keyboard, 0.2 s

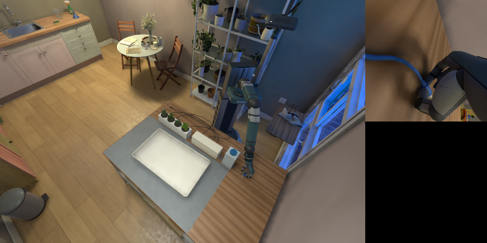R 537 1340 524, -44 86 -27, 51 0 -86, 3, tips 18 33 106, 18 59 107, 7 44 68. Base. Camera 2159, 1 77 63, 100 -2 0

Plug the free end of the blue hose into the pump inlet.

> x3 thumb 1 5 -2 index 1 -4 -1 middle 0 0 -1
